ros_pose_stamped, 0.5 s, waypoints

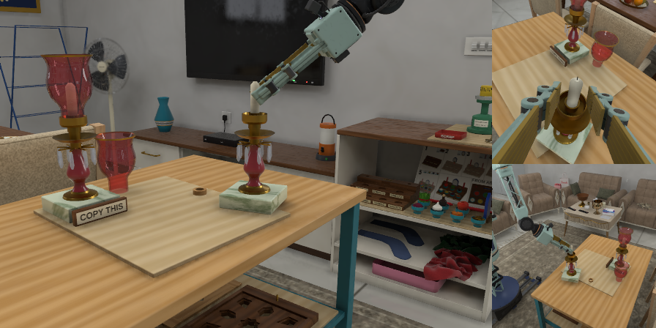R 878 151 280, 58 50 -64, 66 -75 1, 47. Base. Camera 248 1016 390, 60 -76 -26, -79 -62 0
pose: {position: {x: 0.8775, y: 0.1507, z: 0.2803}, orientation: {x: -0.848, y: -0.322, z: -0.396, w: 0.146}}
gripper: {position: 0.0468}
base: {forward: 0.0000, left: 0.0000, turn_left: 0.000}

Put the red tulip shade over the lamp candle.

pose: {position: {x: 0.8643, y: 0.1305, z: 0.3309}, orientation: {x: -0.847, y: -0.323, z: -0.395, w: 0.151}}
gripper: {position: 0.0548}
base: {forward: 0.0001, left: -0.0002, turn_left: 0.000}
